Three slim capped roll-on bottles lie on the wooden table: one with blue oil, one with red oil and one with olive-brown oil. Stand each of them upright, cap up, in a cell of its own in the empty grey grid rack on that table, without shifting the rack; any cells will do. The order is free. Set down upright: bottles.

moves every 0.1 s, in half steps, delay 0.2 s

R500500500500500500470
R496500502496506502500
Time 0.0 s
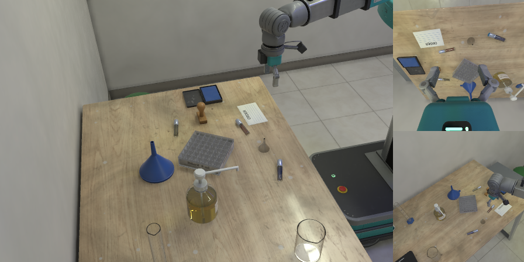C539 R550681528500600499520499402070e571632542

R490500508491514503500
R487498513485520504500
R483496515481526504500
R483496515477528502500
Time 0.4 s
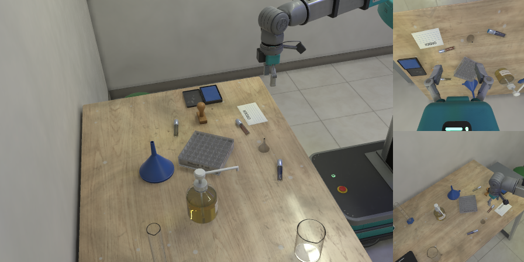C539 R549681529498600494513495401056e571632544

R482494517477528499500
R482492517478528497500
R482492517479528496500
R483490515478526493500
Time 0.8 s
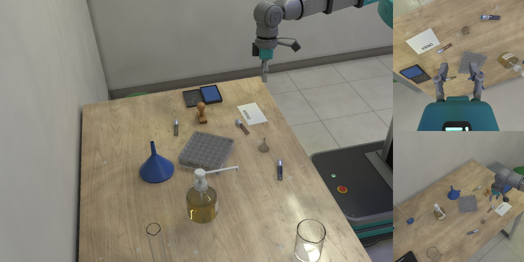C539 R545680533495598478492478403040e569632553

R483488515477524492500
R483486515477524487500
R483486515477524484500
R483484515478524483500
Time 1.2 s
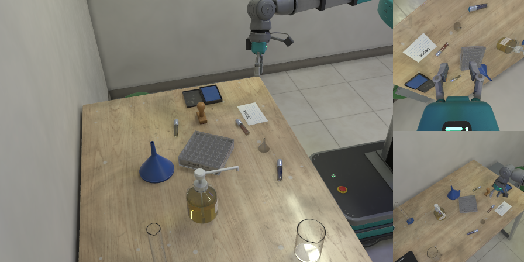C539 R541677536495593463471463412040e566632563

R483484515479522481500
R483484515480522479500
R483482515480520479500
R484482516481518478500
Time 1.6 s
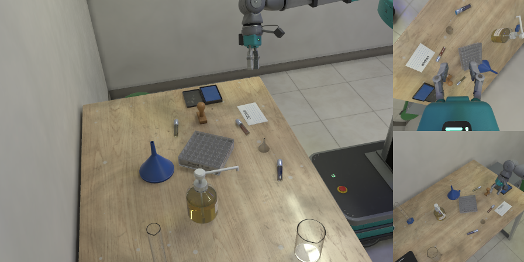C539 R537674539500586449451456425040e561632572

R486480514483518474500
R484480513485518473500
R484478513485516473500
R486478514486514471500
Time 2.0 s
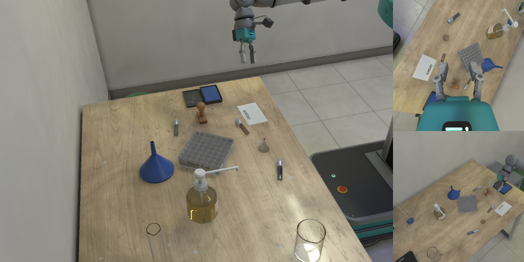C539 R533670543507577437432457440040e554632579

R486476514487514469500
R486476514487512469500
R487476513490510469500
R486476514491510467500
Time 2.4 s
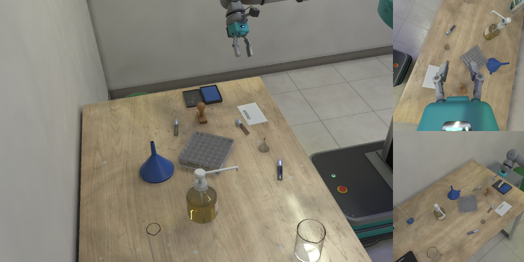C539 R530665546516567428418469452040e547632586

R484476513492510466500
R488476511492508468500
R491480511493506474500
R492484509496504481500
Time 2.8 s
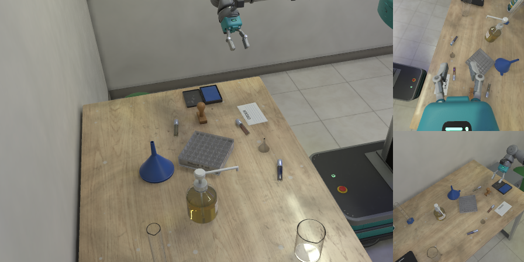C539 R527660549526557422409488460040e539632591

R494490506497502486500
R497494501498500492500
R500498500
R500500500500500500500
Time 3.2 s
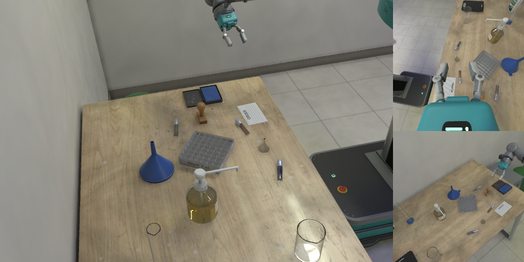C539 R525657550532551420407500463040e534632593

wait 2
R500502500
R500508500
R500516500e502516501
R500524500e502524501
R502532501e502534501
